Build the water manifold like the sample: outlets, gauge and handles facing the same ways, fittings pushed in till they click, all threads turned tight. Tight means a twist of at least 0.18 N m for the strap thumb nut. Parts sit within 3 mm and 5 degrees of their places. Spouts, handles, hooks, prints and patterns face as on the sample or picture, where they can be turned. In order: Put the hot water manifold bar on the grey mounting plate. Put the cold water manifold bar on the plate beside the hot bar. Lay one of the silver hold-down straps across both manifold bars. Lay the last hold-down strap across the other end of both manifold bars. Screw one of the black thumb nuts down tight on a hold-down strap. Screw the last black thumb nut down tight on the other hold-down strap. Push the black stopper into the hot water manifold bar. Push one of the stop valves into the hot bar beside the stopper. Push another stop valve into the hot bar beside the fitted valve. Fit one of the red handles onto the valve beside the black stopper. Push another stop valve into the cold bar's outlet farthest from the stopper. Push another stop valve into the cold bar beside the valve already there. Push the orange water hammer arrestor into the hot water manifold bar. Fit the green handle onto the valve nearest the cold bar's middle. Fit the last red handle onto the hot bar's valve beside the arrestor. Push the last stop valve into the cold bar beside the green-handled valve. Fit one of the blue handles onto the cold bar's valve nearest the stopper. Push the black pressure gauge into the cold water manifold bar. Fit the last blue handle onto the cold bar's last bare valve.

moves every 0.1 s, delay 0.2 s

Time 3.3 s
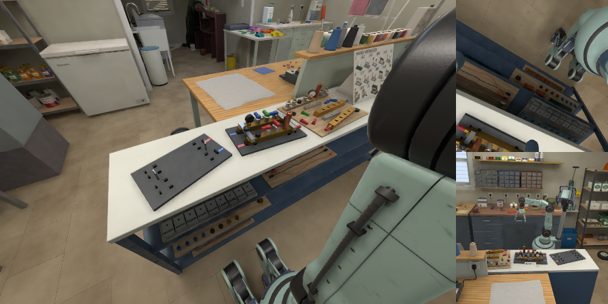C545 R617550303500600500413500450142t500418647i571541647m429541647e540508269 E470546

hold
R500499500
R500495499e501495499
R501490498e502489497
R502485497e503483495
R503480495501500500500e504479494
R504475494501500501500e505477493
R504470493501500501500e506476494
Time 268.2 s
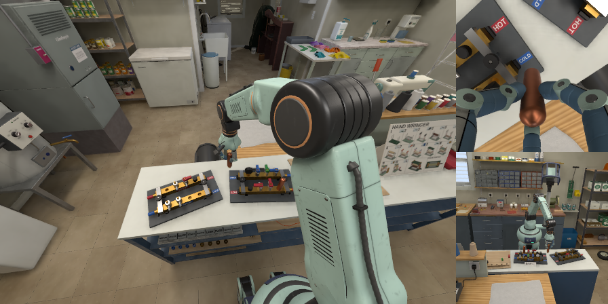C547 R499632365501600500454501589016t500484645i514508645m486508646e530529296 E494547

R439498482500488501500
R440498482500488501500
R440499482500488501500
R440498483500489501500
R440499483500489500500
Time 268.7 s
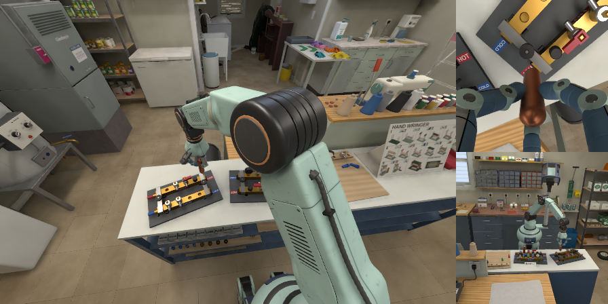C547 R466631356501600500437500577016t500484645i514508645m486508646e515534294 E494547

R441502483500490500500
R443508484500491501500
R455520487500494501500
R470531491500496501500
R485532496
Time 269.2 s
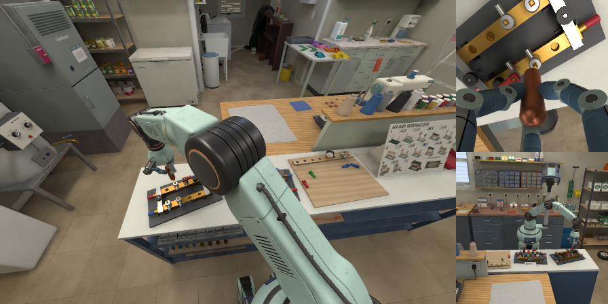C547 R434632347501600500423501564016t500484645i514508645m486508646e497547293 E494547

R495527499
R499515500
hold
R501500500
hold
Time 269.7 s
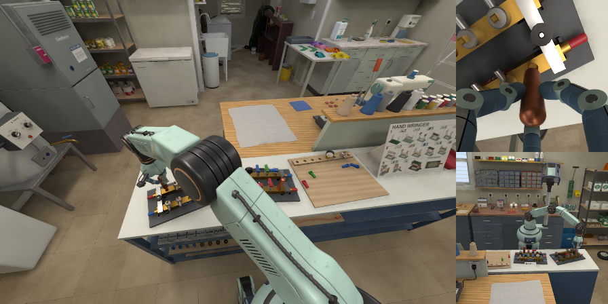C547 R425646345500600500421500561016t500484645i514508645m486508646e490556294 E494547

R500500500
R499504499501500500500
R499508498
R500510499
R500509500
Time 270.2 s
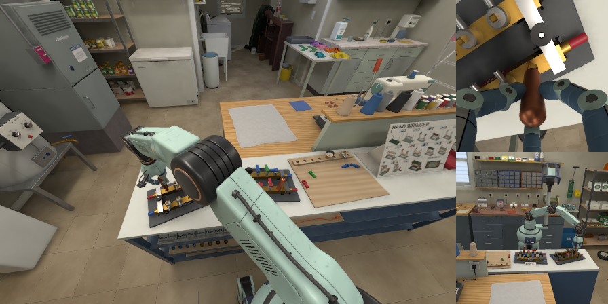C547 R425647345500600501421500561016t500484645i514508645m486508646e490556294 E494547

R500509501
R501510500
R501510500
R500510500
R501513500500500500500
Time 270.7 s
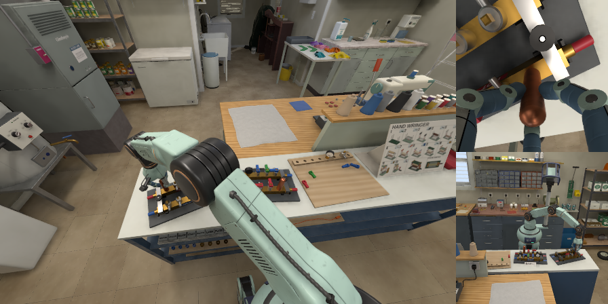C547 R425652344500600501421499561016t500484645i514508645m486508646e489558294 E494547

R501516500
R501517500
R500515500
R500510500
R500504500
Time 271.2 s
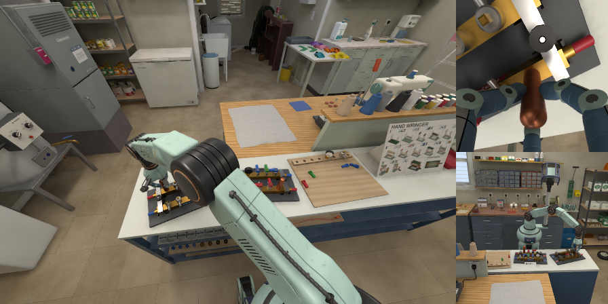C547 R424653345499600502421498561016t500485644i514508645m486508645e488559295 E494547

R500501500
R501498500
R501498500
hold
hold
Rt500516492i479488487m521488487
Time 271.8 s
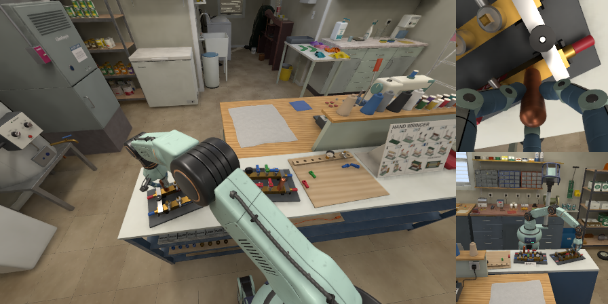C547 R425652344500600501421499561016t500485645i514508645m486508645e489558294 E494547

Rt500499500i499500500m501500500
Rt500498500i501501500m498501500
Rt500496500i503502500m497502500
Rt500496499i503501499m497501499
Rt500497500
Rt500499500
Rt500499501i502501501m498501501
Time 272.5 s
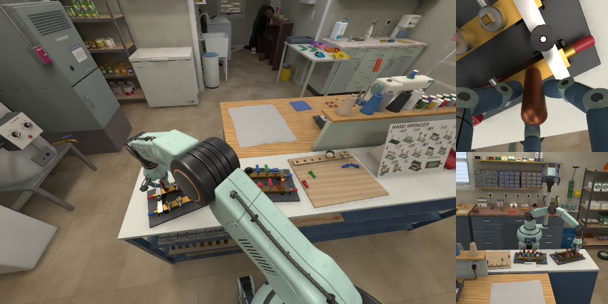C547 R425652344500600501421499561025t500480645i518511645m482511646e489558294 E494547

Rt500497501m498501501
Ri502501501m498501501
R500494500t500497501i502501501m498501501
R500482500
R500470500
R502460500
R512457502500501500500
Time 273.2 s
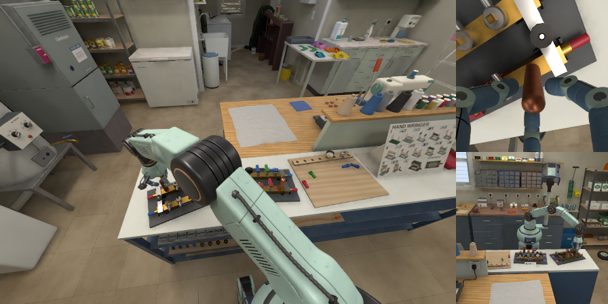C547 R425647345500600501421499561033t500475646i521512647m479512647e490556294 E494547

R527459504500504500500
R543471507500507500500
R554489509500510500500
R558503509499512499500
R559508509499513499500
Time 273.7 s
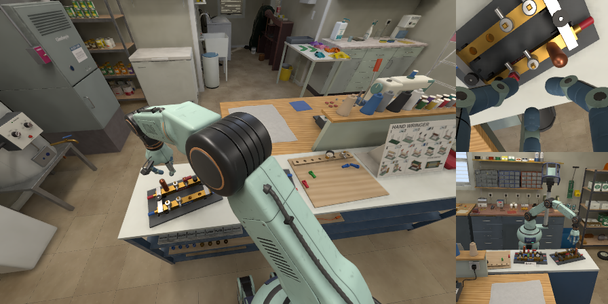C547 R439628347499600502425498567033t500475647i521512647m479512647e500542291 E494547

R561510510500513500500
R560510510500514500500
R559510509499515499500
R560510509499516499500
R559510510500516499500
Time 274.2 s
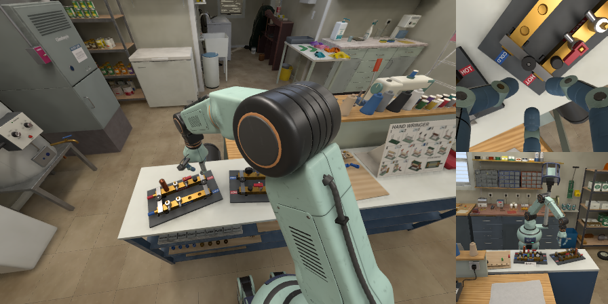C547 R472632352499600501445498583033t500475647i521512647m479512647e517530290 E494547

R558510509500516499500
R559510509500517499500
R560510510500518499500
R560510510500518500500
R560510510500517500500
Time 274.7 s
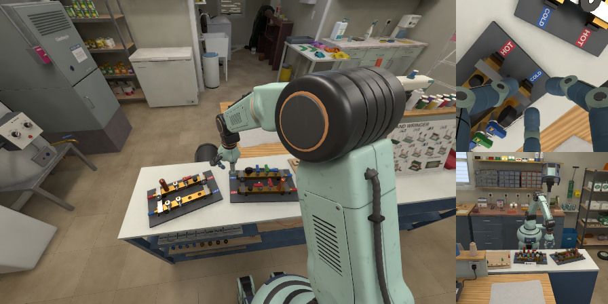C547 R504638357500600501473499596033t500475647i521512647m479512647e531525291 E494547

R559510509500517499500
R559510509500518499500
R559510509500517499500
R560510510500517499500
R558510510500517499500
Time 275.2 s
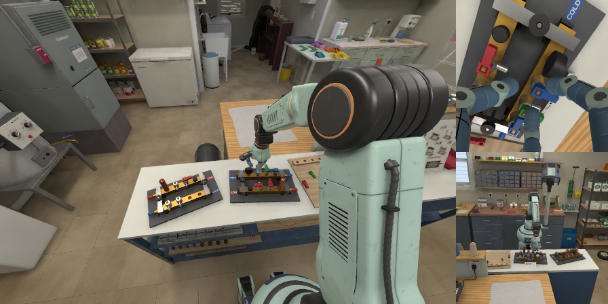C547 R537644362500600500507500600033t500475647i521512647m479512647e544525295 E494547

R559510509500517499500
R559510509500516500500
R560510510500515500500
R560510510500515499500
R560510510500514499500
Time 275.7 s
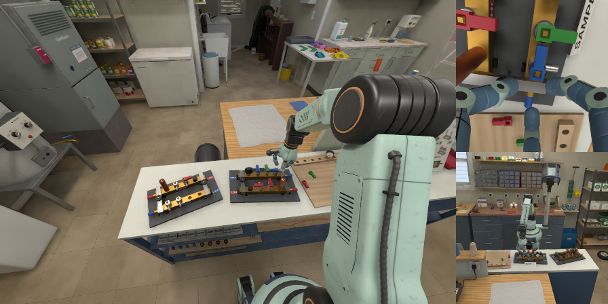C547 R570649367499600500537500593033t500475647i521512647m479512647e557530300 E494547

R560511509501513499500
R559511509501513499500
R554509508500511499500
R547509508500509500500
R536511506500506500500
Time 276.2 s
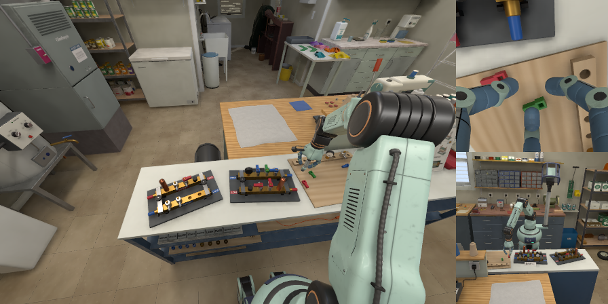C547 R602655372500600500560500580033t500475647i521512647m479512647e573540307 E494547

R522517504500504499500
R510515502
R502508500
hold
hold
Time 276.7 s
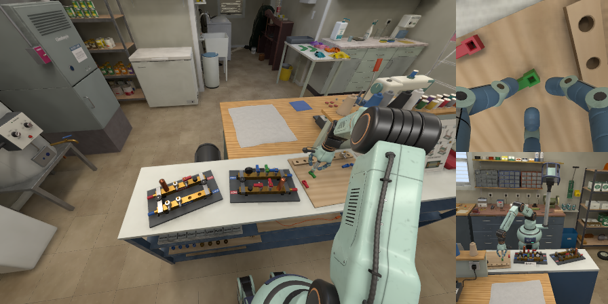C547 R616661374500600499566501575033t500475647i521512647m479512647e583550311 E494547

hold
hold
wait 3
R499507499
R500514498
R500518499
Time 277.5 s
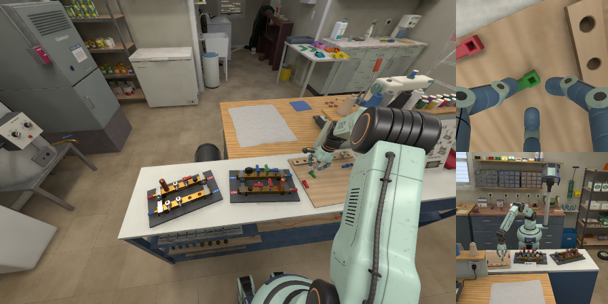C547 R616662374500600500566500575033t500475647i521512647m479512647e583550311 E494547

R500517500501499500500
R500514500
R500509500
R500504500
hold
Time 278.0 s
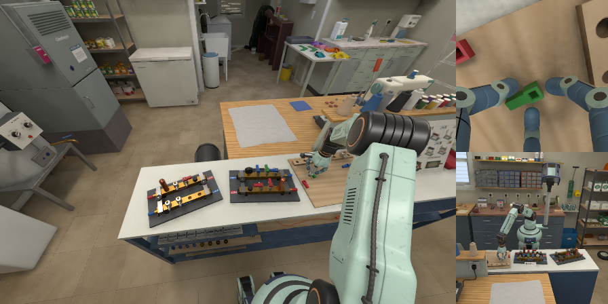C547 R616670373500600500565500576033t500475647i521512647m479512647e584554313 E494547

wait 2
Rt500512500i489494500m511494500
hold
Rt500512500i489494500m510494500
Rt500503498i495497497m505497497
R500501500t500505496i492496494m508495494
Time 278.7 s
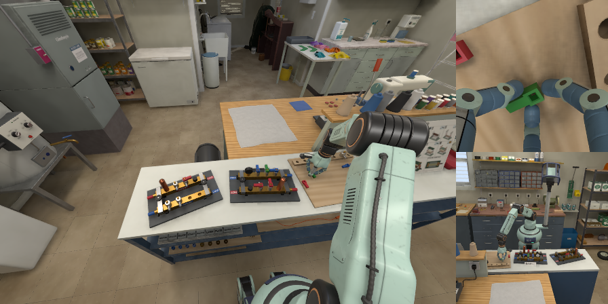C547 R616671373500600501565499576019t500483647i515509647m485509648e584554313 E494547

hold
R500494500t500503498i496498497m505497497
R500482500i497498499
R499469500
R498460500
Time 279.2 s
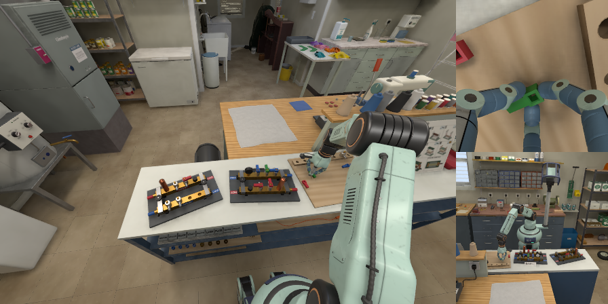C547 R616670373500600500565500576017t500484646i514508646m485508647e584554313 E494547

R490455497
R476454493
R461462490t500504499i495498498m505496498
R450478487t500505498i494497497m505496497
R444491486i493497497m506495497
